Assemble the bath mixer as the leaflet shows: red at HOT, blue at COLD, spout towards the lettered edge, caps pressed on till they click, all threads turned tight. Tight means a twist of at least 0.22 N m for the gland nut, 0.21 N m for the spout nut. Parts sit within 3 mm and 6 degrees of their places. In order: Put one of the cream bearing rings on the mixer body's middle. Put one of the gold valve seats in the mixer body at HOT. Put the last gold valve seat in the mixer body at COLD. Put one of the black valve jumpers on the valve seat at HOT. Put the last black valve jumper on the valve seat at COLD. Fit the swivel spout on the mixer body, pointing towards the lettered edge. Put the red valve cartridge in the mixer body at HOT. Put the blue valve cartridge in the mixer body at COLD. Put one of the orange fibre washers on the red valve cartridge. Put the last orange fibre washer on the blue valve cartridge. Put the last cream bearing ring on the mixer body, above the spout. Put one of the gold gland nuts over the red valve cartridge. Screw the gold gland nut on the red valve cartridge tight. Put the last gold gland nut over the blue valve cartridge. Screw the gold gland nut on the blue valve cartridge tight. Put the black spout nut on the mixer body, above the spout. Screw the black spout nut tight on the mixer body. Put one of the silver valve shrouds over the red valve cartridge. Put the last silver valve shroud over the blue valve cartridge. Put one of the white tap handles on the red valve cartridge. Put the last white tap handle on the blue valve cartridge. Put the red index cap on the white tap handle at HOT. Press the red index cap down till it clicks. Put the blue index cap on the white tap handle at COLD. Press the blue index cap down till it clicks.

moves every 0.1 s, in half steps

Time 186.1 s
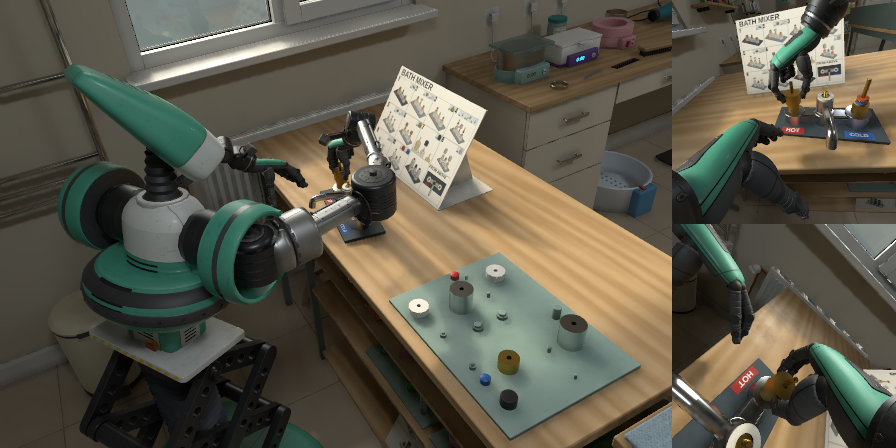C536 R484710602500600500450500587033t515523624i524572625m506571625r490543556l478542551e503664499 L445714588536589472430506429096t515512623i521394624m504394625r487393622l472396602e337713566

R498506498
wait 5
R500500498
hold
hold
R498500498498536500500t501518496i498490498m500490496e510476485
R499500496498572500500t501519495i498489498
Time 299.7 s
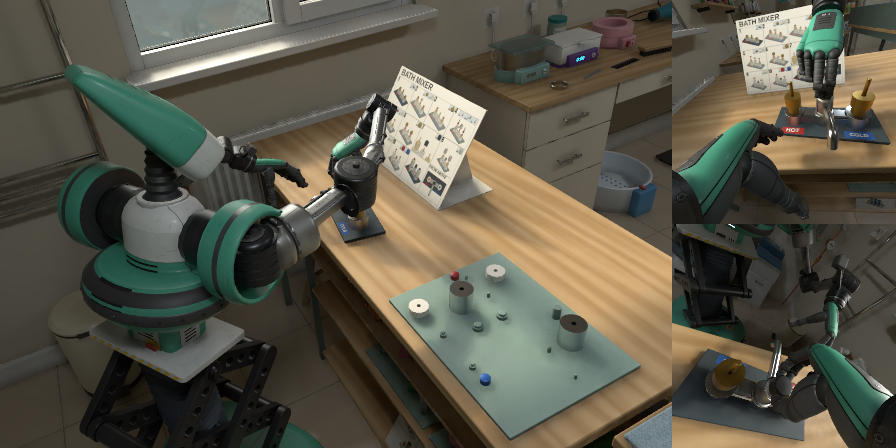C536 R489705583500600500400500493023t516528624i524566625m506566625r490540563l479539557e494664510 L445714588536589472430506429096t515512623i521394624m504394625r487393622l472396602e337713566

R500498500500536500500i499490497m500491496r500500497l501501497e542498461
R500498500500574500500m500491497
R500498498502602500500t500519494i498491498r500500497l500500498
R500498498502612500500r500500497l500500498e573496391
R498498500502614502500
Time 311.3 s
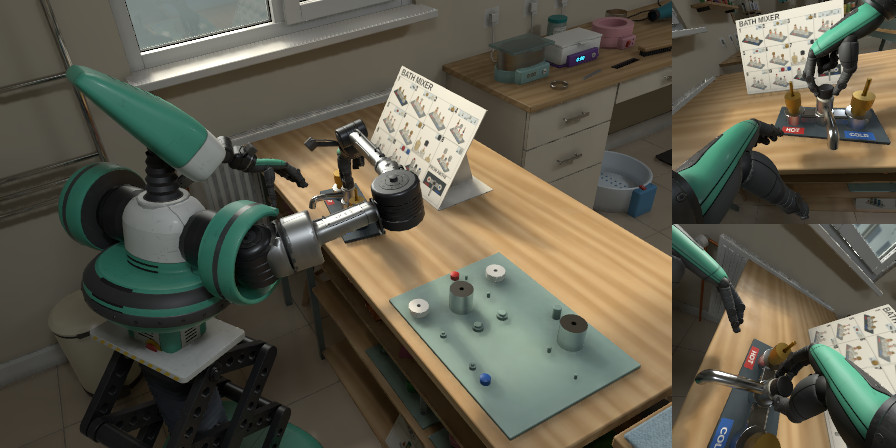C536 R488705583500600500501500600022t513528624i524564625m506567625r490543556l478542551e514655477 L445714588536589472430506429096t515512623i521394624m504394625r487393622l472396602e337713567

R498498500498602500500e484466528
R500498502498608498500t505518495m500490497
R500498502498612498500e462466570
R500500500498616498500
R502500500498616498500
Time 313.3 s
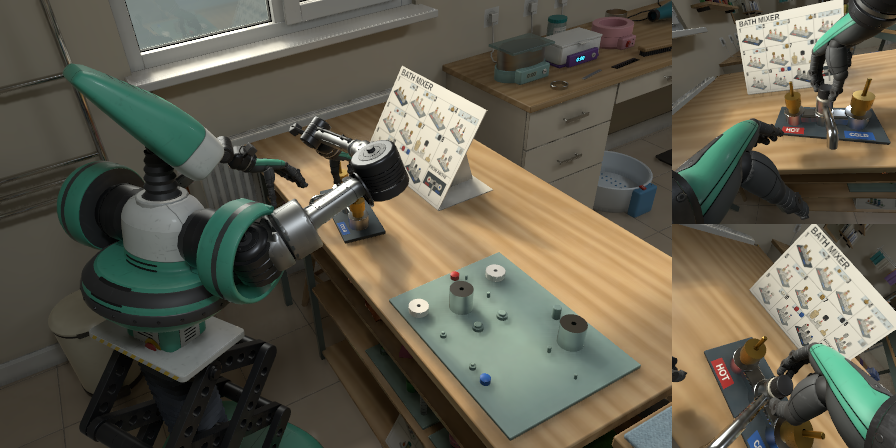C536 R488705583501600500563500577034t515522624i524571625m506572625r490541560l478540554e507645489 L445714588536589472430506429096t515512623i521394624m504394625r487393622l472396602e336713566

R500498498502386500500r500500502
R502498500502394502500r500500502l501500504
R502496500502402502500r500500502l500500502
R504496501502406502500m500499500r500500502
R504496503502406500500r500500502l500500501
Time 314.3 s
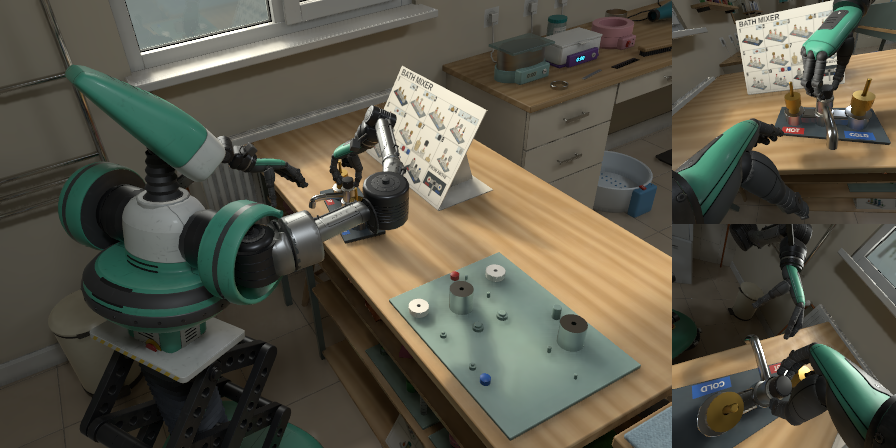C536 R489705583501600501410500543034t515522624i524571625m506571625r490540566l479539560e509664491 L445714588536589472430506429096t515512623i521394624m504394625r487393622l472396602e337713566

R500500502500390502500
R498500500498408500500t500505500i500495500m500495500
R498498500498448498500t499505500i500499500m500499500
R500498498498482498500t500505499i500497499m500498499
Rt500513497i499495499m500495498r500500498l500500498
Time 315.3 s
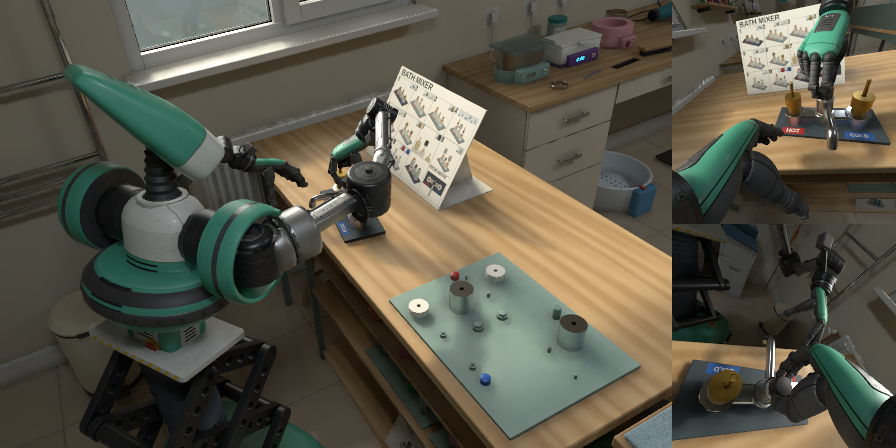C536 R489705583501600500403501524024t515527624i524566625m507567625r490540561l479540555e501664502 L445714588536589472430506429096t515512623i521394624m504394625r487393622l472396602e337713566

R500498498502612500500t501515496m499492498r500500497l500500498e573496391
R498498500502614502500t502517495i499493498m499491497l500500498
R498498500502612502500t502519495i499492498m499489497r500501497l500501498
R498498500502606502500l500501498e523464436
R498498500500600500500t502519494
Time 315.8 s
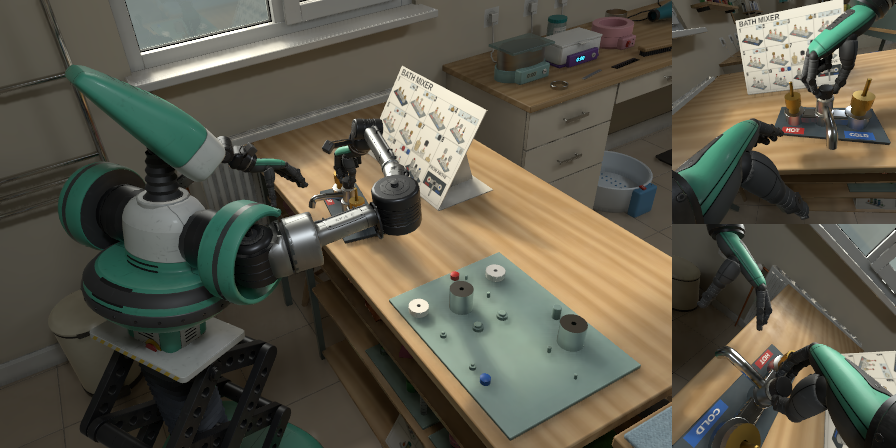C536 R489705583500600500462500593023t515528624i524565625m505566626r491541557l479541552e513660480 L445714588536589472430506429096t515512623i521394624m504394625r487393622l472396602e337713566

R496498499500598500500r499501499l500501499
R496500499500598500500e498476498
R498498500500600500500
R498500500498606498500t504518495m501488496r500502499
R498500500498612498500
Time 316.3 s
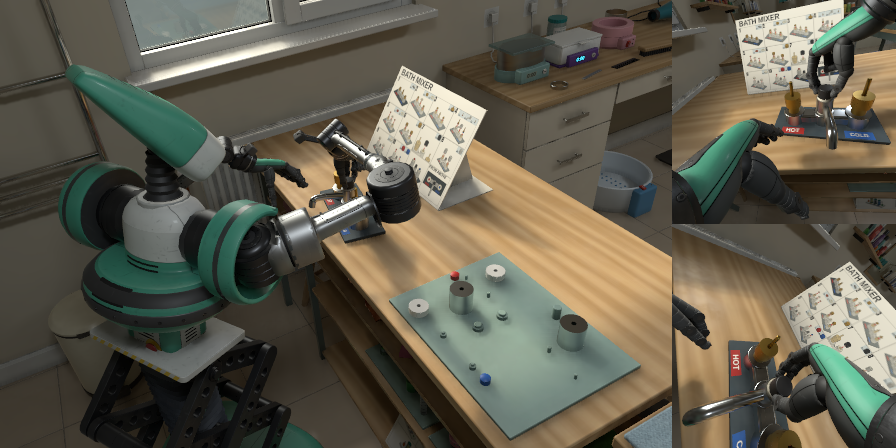C536 R489705583499600500546500589023t514528624i524565625m506567626r490542556l478542551e512653481 L445714588536589472430506429096t515512623i521394624m504394625r487393622l472396602e337713566

R498500500498614498500
R500500500498616498500
R500500500496616499500e439484591
R500500500496616499500
R500500500496616497500e426498587
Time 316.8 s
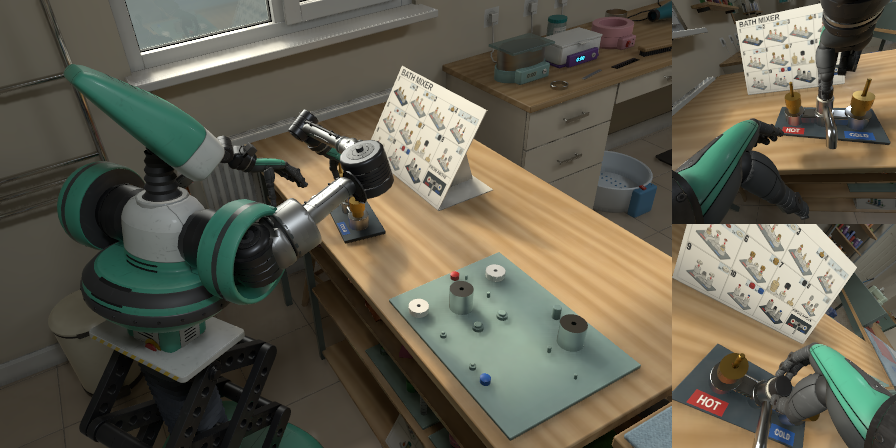C536 R489705583499600501599501511023t516528624i524565625m507566626r490543556l478542551e501650500 L445714588536589472430506429096t515512623i521394624m504394625r487393622l472396602e337713566

R500502500496616497500t502515495i498493498m499491496e416490581
R500500500498616498500t500506499i499498500m500497499
R500500500498606500500t499500500i500501500m500501500e419504562
R500500500498538500500t500499500i501502500m500502500
R498498500500456500500t501499500i500502500m500502500e521470477
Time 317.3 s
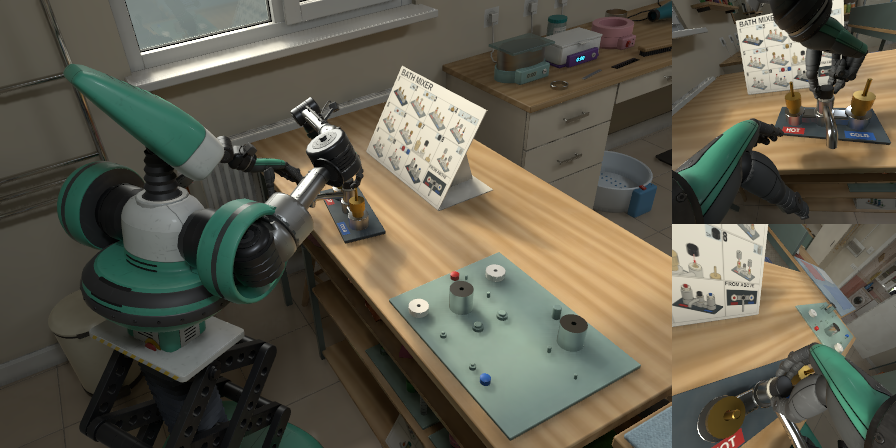C536 R488705584500600500585500447027t515526625i524567625m507569626r490543556l478542551e484650515 L445714589536589472430506429096t515512623i521394624m504394625r487393622l472396602e337713566

R498500498500402500500t501498500i500502500m500502500
R501498496500390500500t500496500i500504500m500504500r500500501l500500501e566464432
R498498498500388500500t499496500m500503500r500498504
R498496498502388500500t499498500i500502500r500499503l501498505
R498498498502388502500i499501500r500498506l500499503
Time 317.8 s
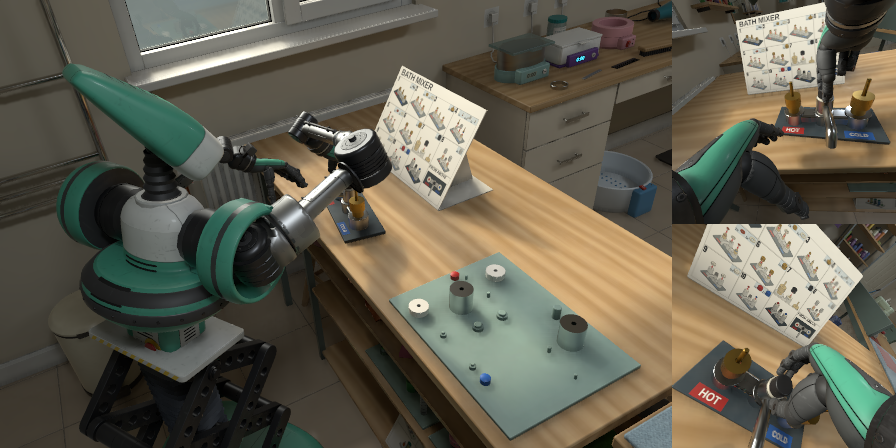C536 R488705583500600500593500538034t515522625i524571625m507572626r490542559l479540554e499643499 L445714588536589472430506429096t515512623i521394624m504394625r487393622l472396602e336712566

R500498498502390502500m500499500l500499502
R500498498500390500500r500500504l501498503
R500498500502390500500r500500502e542520427
R500496500502392500500r500500502
R502498500502396502500r500500502l500500501
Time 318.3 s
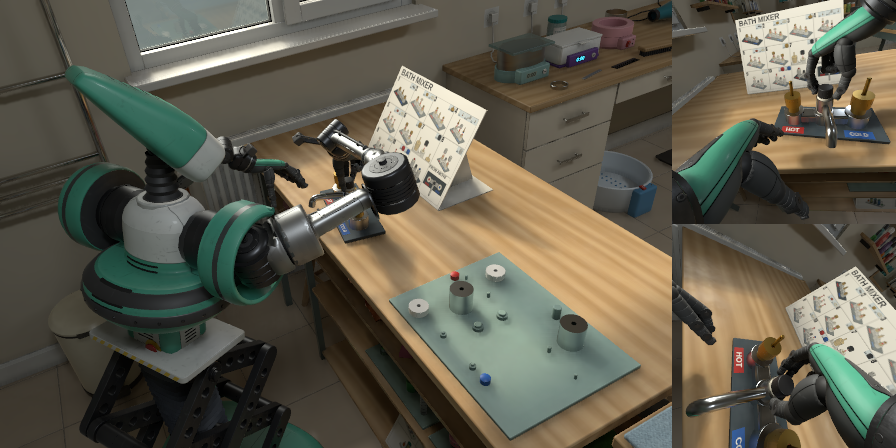C536 R488705583501600499524500597034t515522625i523571625m507572626r490540565l479538558e511648481 L445714588536589472430506429096t515512623i521394624m504394625r487393622l472396602e337713566

R504496501502402502500r500500502
R504498501502406502500m500500499l500501501
R504498503502406500500
R504500503502402502500l500501501
R504500503500398502500t500505500i500496500m500496500l500500501
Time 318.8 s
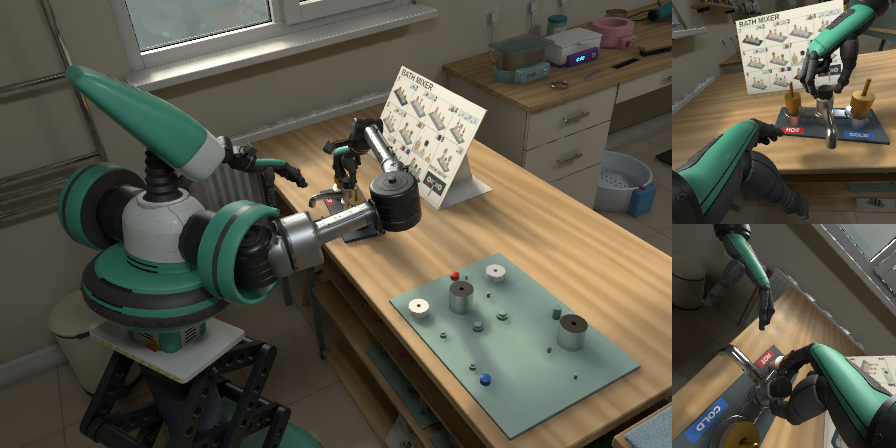C536 R489705583501600500444500583034t515522625i523571625m506571625r490540566l479539559e513658480 L445714588536589472430506429096t515512623i521394624m504394625r487393622l472396602e337713567

R502500500500392502500t500506500i500495500
R500500502500402502500t500506500i500495500m500496500
R498500500500438502500t500505500i500499500m500501500e468506554
R498500500500476500500t500505498i500498499m500498499r500500499
Rt500513496i499495498m500495498r500500497l500500498
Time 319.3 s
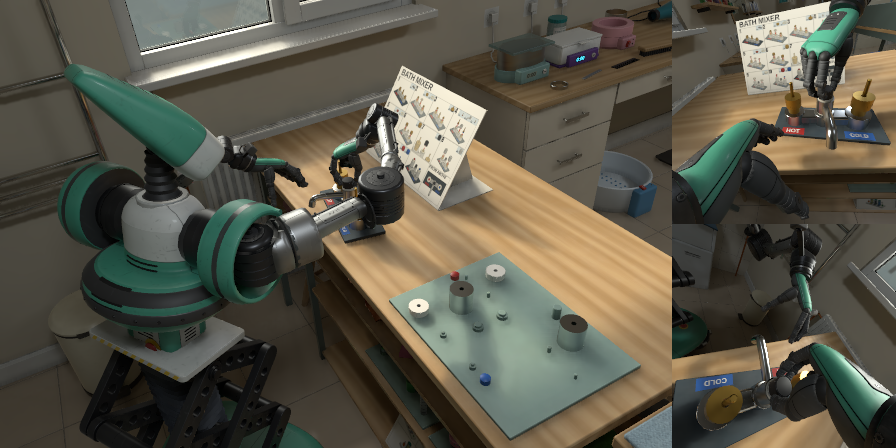C536 R489705583500600501409500541025t516527625i524566625m506568625r490540566l479539560e507662494 L445714588536589472430506429096t515512623i521394624m504394625r487393622l472396602e337713566

Rt501519494i499491498m499491498l501500497
Rm499493498r500500497
Rm500493498r500500497l501501497
R500498502500510500500t501523493i499491498m500491497r500500497
R500498502500538498500t502525491i499491497m500490496r500500497l500500498
R500498500500566498500t502526491r500500497l500500498
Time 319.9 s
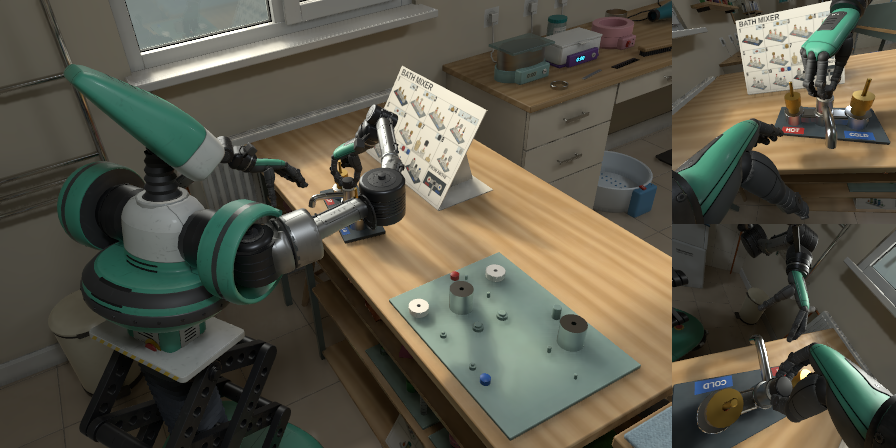C536 R489705583500600500413500549022t516528624i524564625m506566625r490540561l479540555e508662492 L445714588536589472430506429096t515512623i521394624m504394625r487393622l472396602e337713566

R500498500500580500500t502527491i498490497m499489496l500500498
R500498500500582500500t502526491i498489497r500501497l500501498e524472443
R498498502500582500500
R498498502502576500500
R500498500502560500500r499501499l500501499
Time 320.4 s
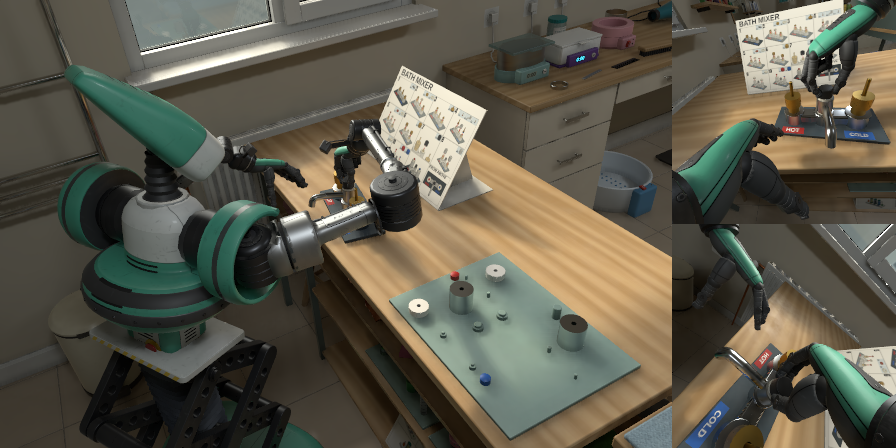C536 R488705583500600500464500593021t516529624i523564625m506566625r491541557l479540552e514657479 L445714588536589472430506429096t515512623i521394624m504394625r487393622l472396602e337713566

R500498500500542500500
R500500500500534500500e499480496
R500498500500530500500r500501499l500501499
R500498500500530500500
R500500500498530500500
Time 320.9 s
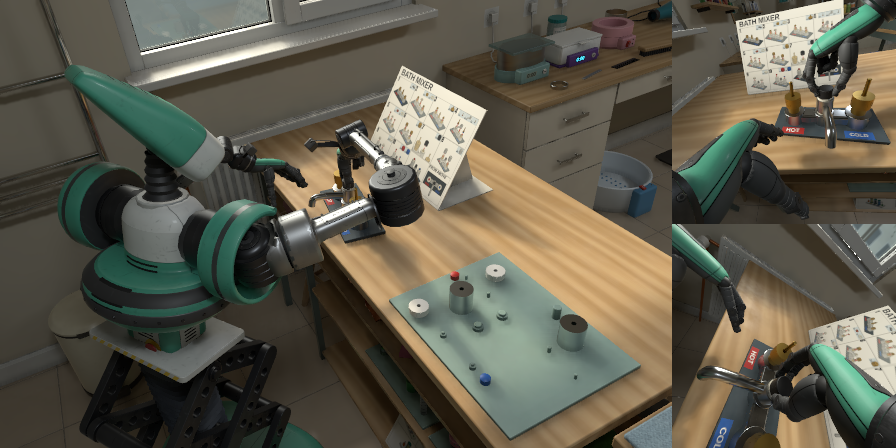C536 R488705583500600501494499600021t515529624i524564625m506567625r490542556l478542551e513652477 L445714588536589472430506429096t515512623i521394624m504394625r487393622l472396602e337713566

R500500500498532500500
R500500500500532500500
R500500500500532500500e493482509
R500500500500530500500
R500498498498530500500
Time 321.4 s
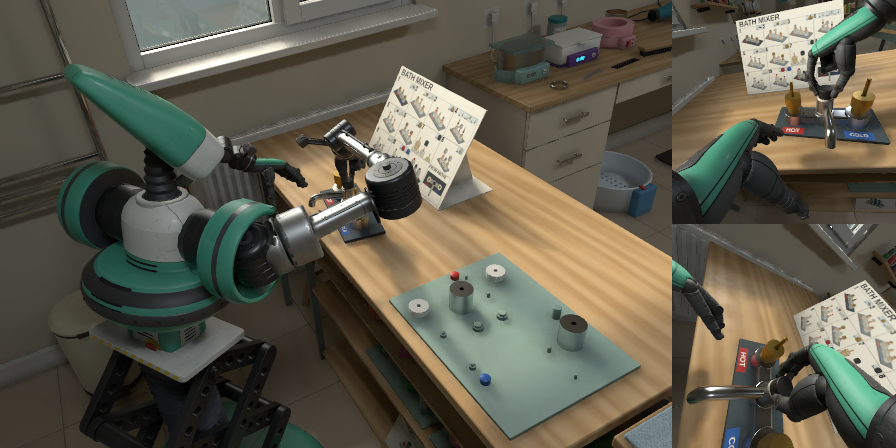C536 R488705584500600501521499598021t515529624i524564625m506567625r490543556l478542551e512649479 L445714588536589472430506429096t515512623i521394624m504394625r487393622l472396602e337712566

R500500498498530500500
R500500500498532500500
R500500498500532500500
R500500498500532500500
R500500498498530500500t504525491i498488496m500487495
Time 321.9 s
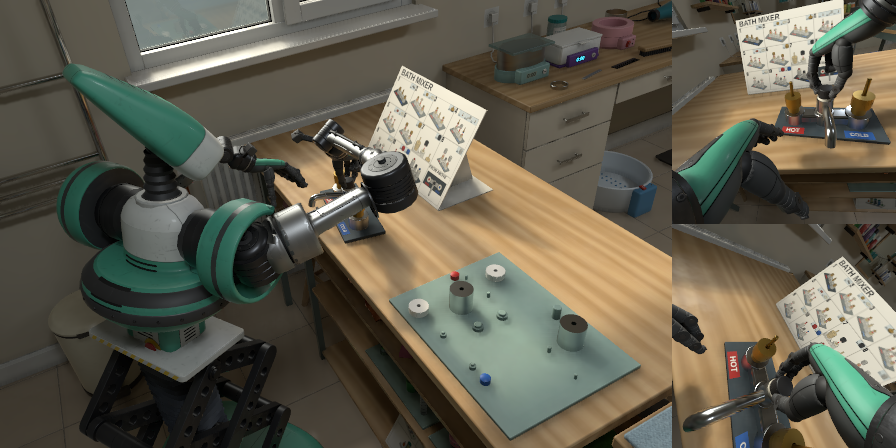C536 R488705584500600501547499588021t514529624i524564625m506567625r490543556l478542551e510648482 L445714588536589472430506429096t515512623i521394624m504394625r487393622l472396602e336712566

R500500498498530500500
R500500498498532500500e487488522
R500500498498532500500
R500500498498530500500
R500500498500522500500t506525491
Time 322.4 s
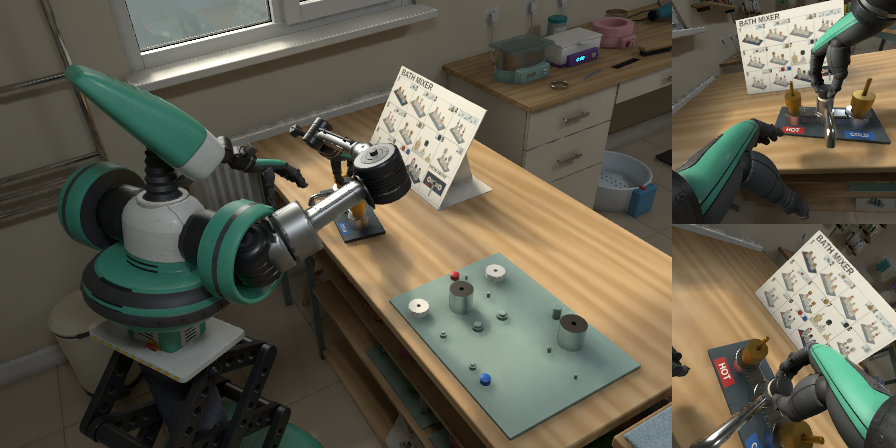C536 R488705584500600500568499573021t514529624i524564625m507567625r490543556l478542551e508646488 L445714589536589472430506429096t515512623i521394624m504394625r487393622l472396602e337713566

R501500496500514500500
R501500496498512500500
R500500498498512502500
R500500498498510502500
R501500496500510500500
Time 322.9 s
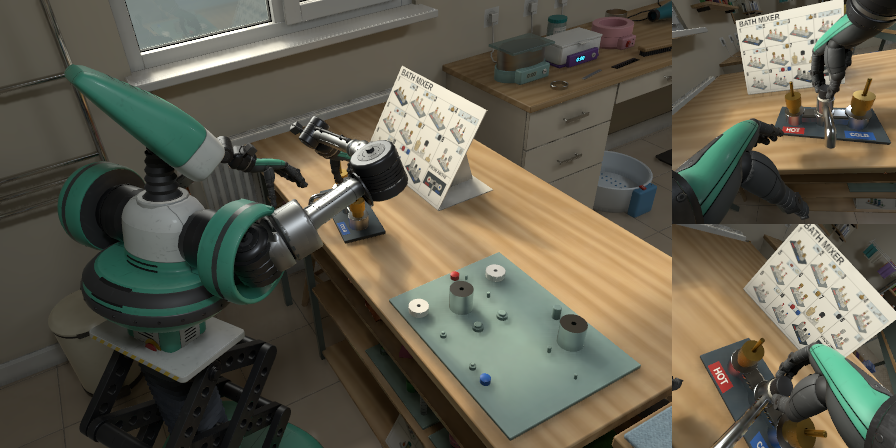C536 R488705584500600500575500566021t514529624i524564625m507567625r490543556l478542551e506645490 L445714589536589472430506429096t515512623i521394624m504394625r487393622l472396602e337713566

R501500496500512500500
R501500496500512500500
R501500496498510500500t507525491m499486495
R501500496498510500500
R501500496498512502500
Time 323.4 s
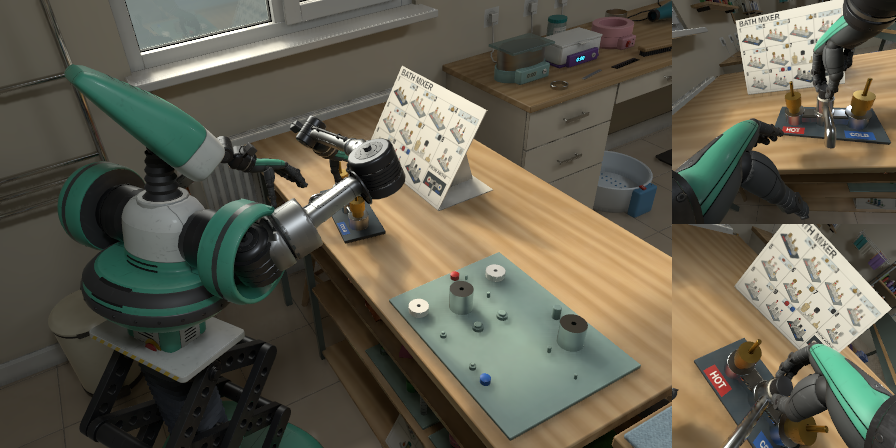C536 R488705584501600501581499559021t515529624i524564625m507567625r490543556l478542551e505645492 L445714589536589472430506429096t515512623i521394624m504394625r487393622l472396602e337713566

R499500496500512502500e493494509
R499500496500512500500
R498500498500510500500
R500500498498510500500
R501500496498512502500
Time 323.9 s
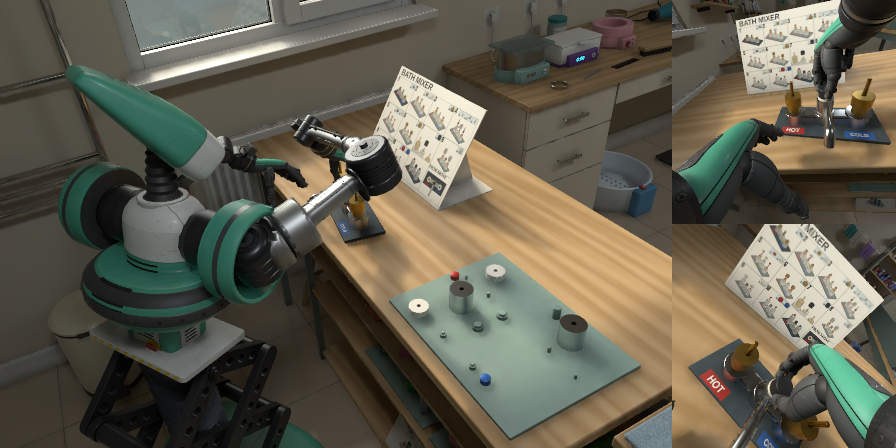C536 R488705584501600501586499552021t514529624i524564625m507567625r490543556l478542551e504644494 L445714588536589472430506429096t515512623i521394624m504394625r487393622l472396602e337713566

R501500496498512502500t508525491m499486494
R501500496500512500500
R500498498500500500500
hold
Rt510525491
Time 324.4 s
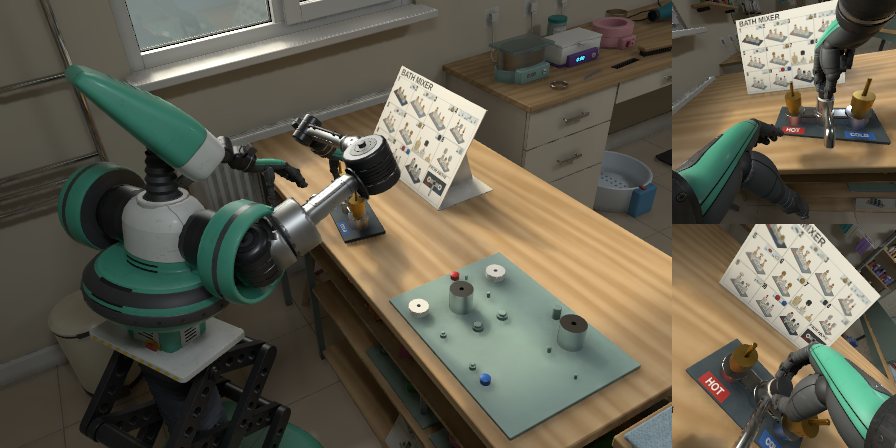C536 R488705584501600501587499549021t514529624i524564625m507567625r490543556l478542551e503645494 L445714588536589472430506429096t515512623i521394624m504394625r487393622l472396602e337713566

hold
hold
R500498498500488500500t508523492i498489496m499487495
R500498498500474500500t504510497i499495498m499494498
R500498498500468500500t499500500i500501500m500501500
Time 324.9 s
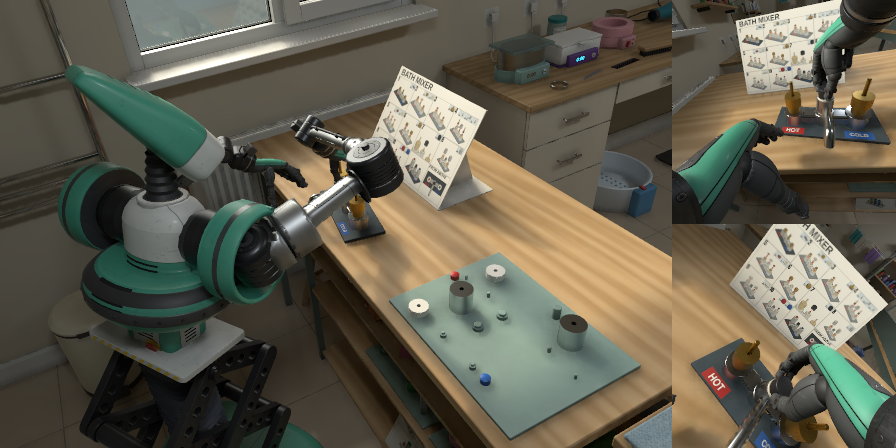C536 R488705584501600500581499559022t517528624i524564625m506567625r490543556l478542551e505645493 L445714588536589472430506429096t515512623i521394624m504394625r487393622l472396602e337713566

R498494498500472500500t498499500i500501500
R498478498500482500500t498499500i500501500m501502500
R501458496
R511444479502496500500t499499500i500501500m500501500e508476469 Le500500500
R524444457500494500500t500492500i500507500m500507500r500499502l500499502
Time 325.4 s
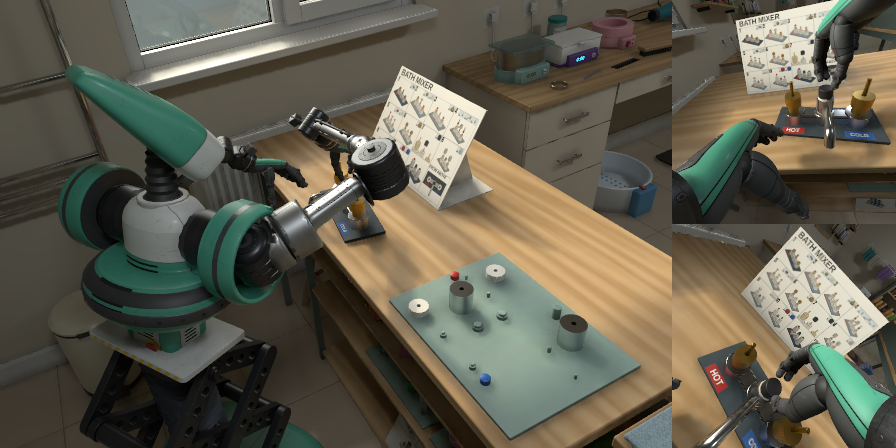C536 R490697581501600501574499568027t515526625i524567625m507570625r490543556l478542551e507643487 L445714589536589472430506429096t515512623i521394624m504394625r487393622l472396602e337713566

R540462429500490502500t500487500i500513500m499513500r500499504
R550480412500486502500t500486500i500515500m499514500r500497505l501498506
R556494401500484500500m499508500r500499506l500499503
R554498398498482500500m500502500r500500504l501497504e527526376
R554502398498480500500i499501500r500501503l501499503e518534371
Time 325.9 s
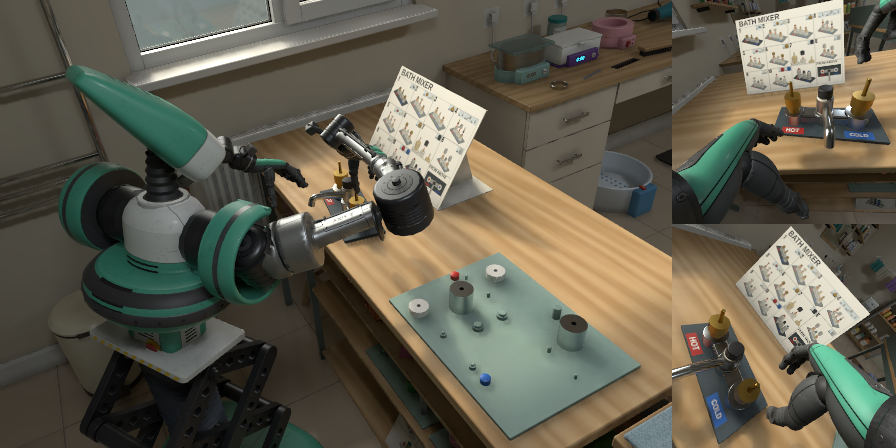C536 R502694559500600501564499577057t515511625i524583625m506584625r490541563l478539557e515646461 L445714588536589472430506429096t515512623i521394624m504394625r487393622l472396602e337713566

R554502398498478500500r500500502e505540374
R556502399500478500500r500500502
R556502401500478502500l500500501
R556500401498478502500r500500501l500500501
R556500401498476500500
